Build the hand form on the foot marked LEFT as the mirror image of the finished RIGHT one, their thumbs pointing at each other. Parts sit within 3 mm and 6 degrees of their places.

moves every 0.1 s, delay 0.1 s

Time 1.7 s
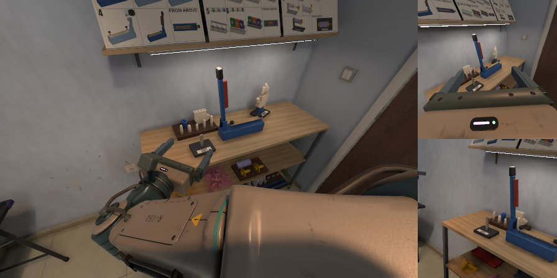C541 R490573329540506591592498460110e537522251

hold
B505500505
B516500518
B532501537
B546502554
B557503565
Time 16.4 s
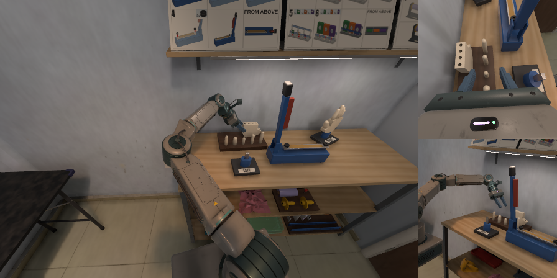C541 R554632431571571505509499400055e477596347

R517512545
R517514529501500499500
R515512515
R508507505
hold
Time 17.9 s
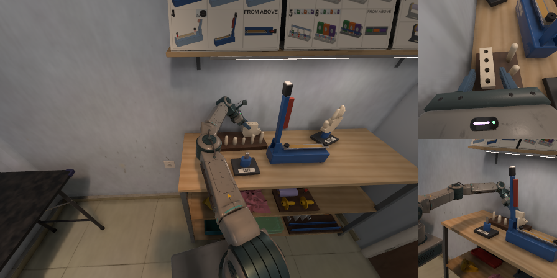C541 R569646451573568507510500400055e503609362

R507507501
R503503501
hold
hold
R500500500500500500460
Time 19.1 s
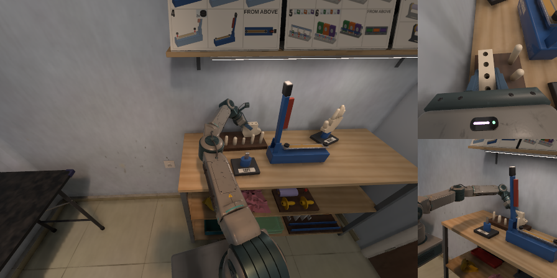C541 R572649451573568507510500400030e505610362

R500470498
R498459494
R493455485500500499500
R488456475e465470482
R482463464
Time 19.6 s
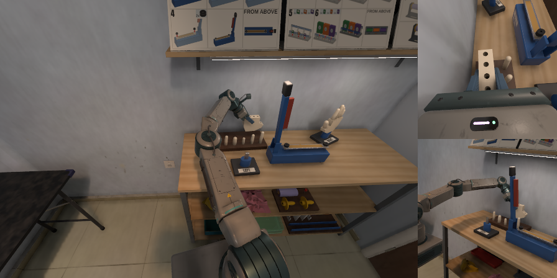C541 R570632447573568507510500401030e501602360

R481471456
R479481451
R478486450
R477491449
R477495448
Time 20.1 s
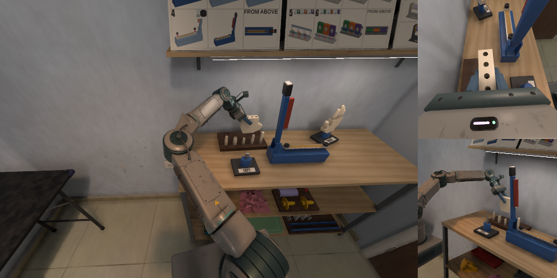C541 R559620422573568508510500401030e472588341

R477500448
R478504448500502499500
R481507452
R486508458499501500500
R494506470
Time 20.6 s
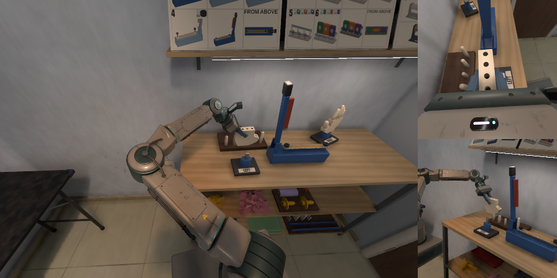C541 R549622397573568507509500400030e455587321

R501505481
R503503492
R501501497
hold
hold
hold
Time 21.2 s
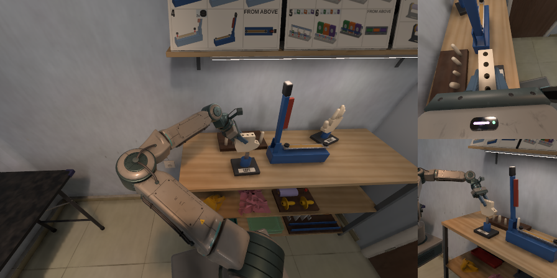C541 R549624392573568506509500400030e453586318

R505500498
R510501495
R514501493
R515501493
R511502494
R507503497
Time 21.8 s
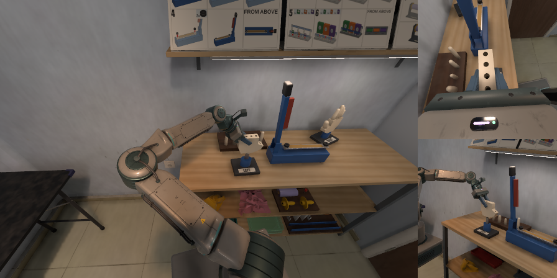C541 R554624390573568506509500400030e454585319

R502505499
R501506500
R500506500
R500505499
R500504500e500499500
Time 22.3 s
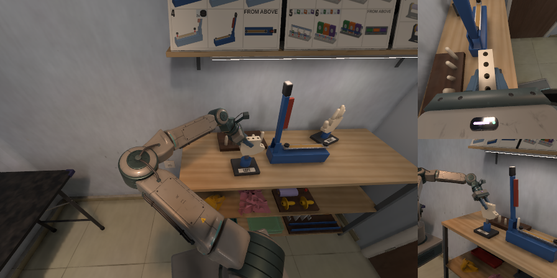C541 R555627389573568506509499400030e454586320

Re500499500
hold
hold
R500505500
R500511500
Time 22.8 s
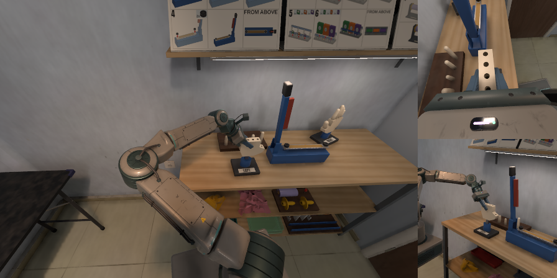C541 R555628389573568506509499400030e454586320

R500517500
R500518500
R500516500
R500510500500501500500
R500505500
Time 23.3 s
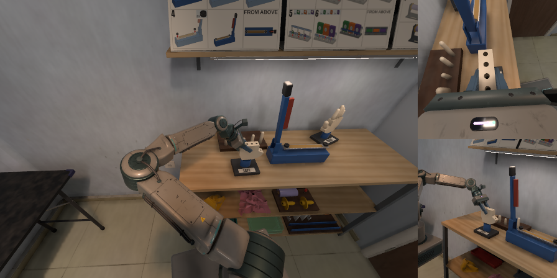C541 R555636389573568506509500400030e453590321

R500502500500500500518
hold
hold
hold
hold
hold
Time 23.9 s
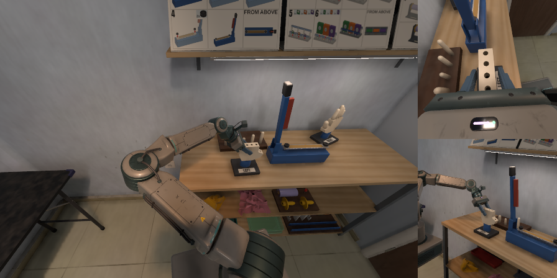C541 R555637389573568506509500400048e453591321

R499494500
R498487500
R496475501
R493467504500498500500
R485469513500492500500e500480488
R477479522500486500500e499481486
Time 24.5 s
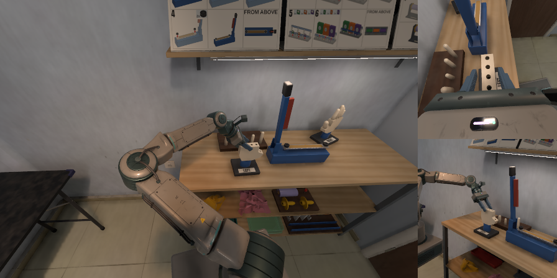C541 R554629390573568507509500400048e453587319

R473491529500482499500e499486488
R473500531500482499500
R473506531500481499500
R473510530501481500493
R472515530501481500500
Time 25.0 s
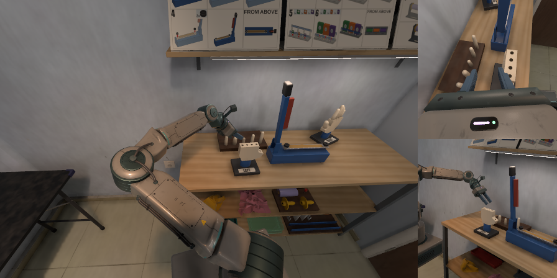C541 R541624403569567527537499407048e453580314

R472520530501482500500
R474528530500482500500
R478533529500483500500
R486536525501487500500
R493535519501492500500e508503515
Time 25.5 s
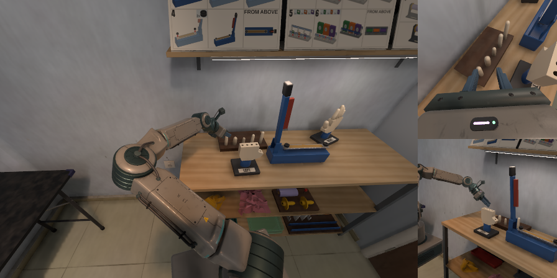C541 R527638420556567548566499425041e455579316

R499528511e507504514
R502518506e504503509
R502509502500499500500e502502504
Re501500501
hold
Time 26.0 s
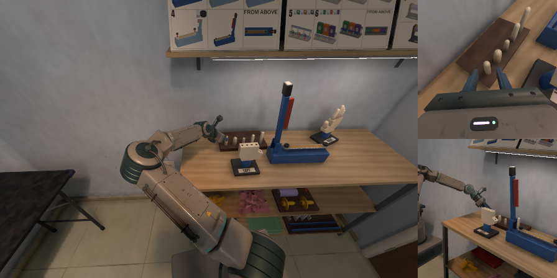C541 R527648425554567552570499429041e457581320

hold
hold
R504504503500500501500
R507509507
R511514511
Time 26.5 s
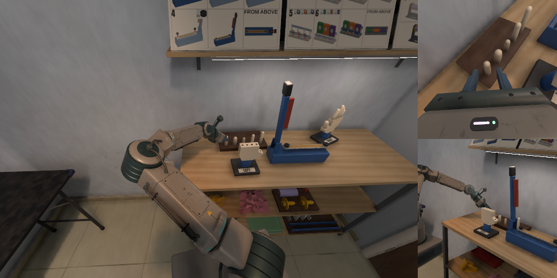C541 R528649426553567552570499429041e457580321

R512516513
R511514511
R508509508
R503504503
hold
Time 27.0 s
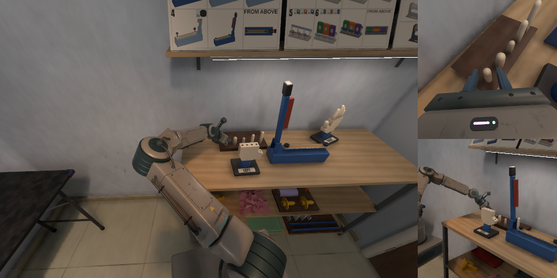C541 R533655431553567552570499429041e461584328

R500500500
R500500500500500500460
hold
hold
hold
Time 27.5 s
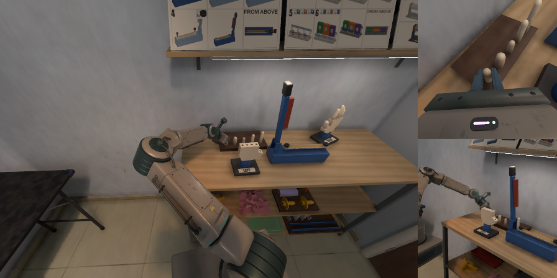C541 R533656431553567552570499429018e461584329

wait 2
R500493500
R500485500
R501472499
R502462497
R506453491500501500500
R509450484500502500500
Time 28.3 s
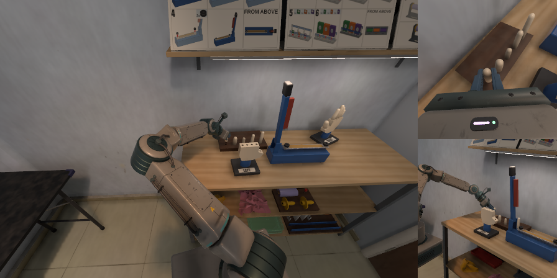C541 R533643430553567552570499429018e462576324

R514452477500503500500
R517457471499503500500
R520462466499504500500e503472476
R522465462500505500500e503473474
R524469459500505500500
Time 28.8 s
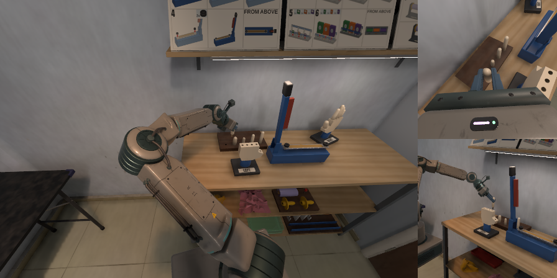C541 R540623418555568549567499426017e463565315

R525474458500505500500
R527481457500506500500
R528487459500506499500
R529493468499504499500e501495492
R528498479499503499500
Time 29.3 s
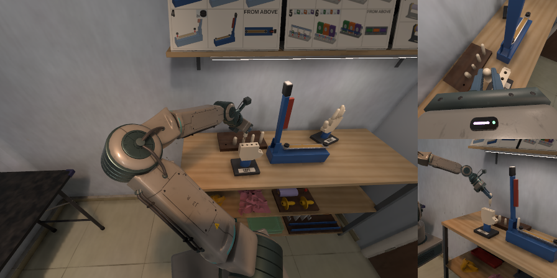C541 R552611396559568544560500420017e464554303

R524502490
R518503496500501500500
R510501499
hold
hold
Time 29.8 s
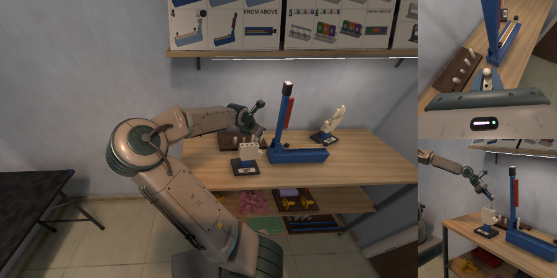C541 R563611390560568542558499418017e468551304

hold
hold
R503503501501500500500
R505506502501501500500
R505508501
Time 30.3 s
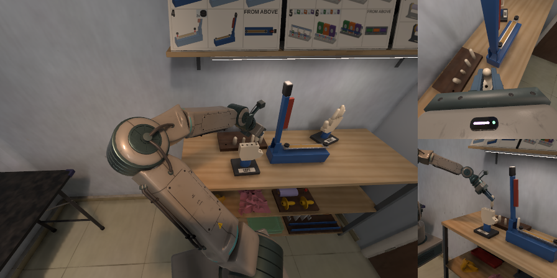C541 R564612391561567542557500418017e468551305

R502507501
R500507500
R500507500
hold
hold
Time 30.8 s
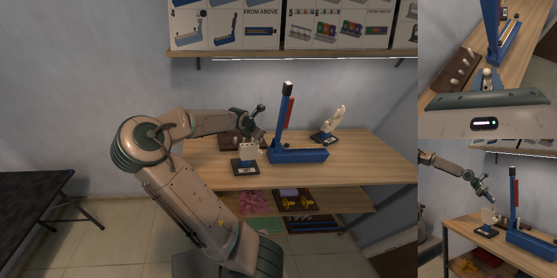C541 R564616391561567542557499418017e469552306

hold
R500503500
R500507500
R500509499
R500508500
R500505500
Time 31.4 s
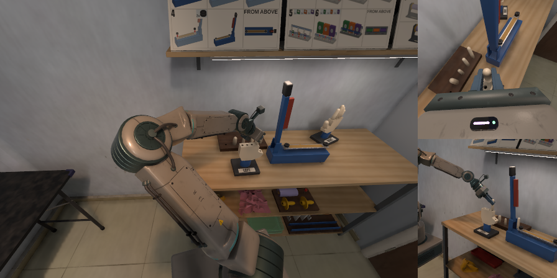C541 R564618391561567542557500418017e469552307

R500502500500500500510
hold
hold
hold
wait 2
R500494500
